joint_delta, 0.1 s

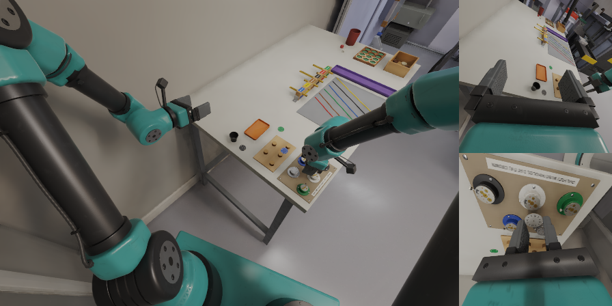R joints -19 39 128 -43 23 -28, 506 -88 56, 1 7 -100, -100 3 -1, 28. L joints 34 19 131 116 58 24, 501 335 206, 91 -38 -16, -33 -91 26, 94. Camera 37 27 691, 54 22 -81, 38 -93 0

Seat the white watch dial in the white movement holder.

R500503492530511458497
